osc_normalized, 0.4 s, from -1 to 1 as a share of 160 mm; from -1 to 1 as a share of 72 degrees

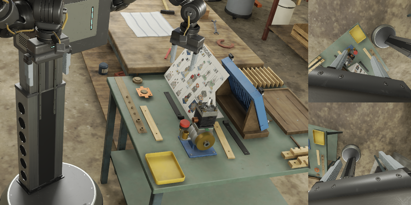R 478 -352 1390, 0 0 -100, 0 -100 0, 110. L 565 159 1323, 0 0 -100, -97 -25 0, 70. Base. Camera 1392 -956 2086, -52 63 -57, 69 71 15

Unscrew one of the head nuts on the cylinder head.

[0.000, 0.000, 0.000, 0.000, 0.000, 0.000, -1.00, 0.009, 0.319, -0.260, -0.002, 0.002, -0.658, -0.27, 0.000, 0.000, 0.000]
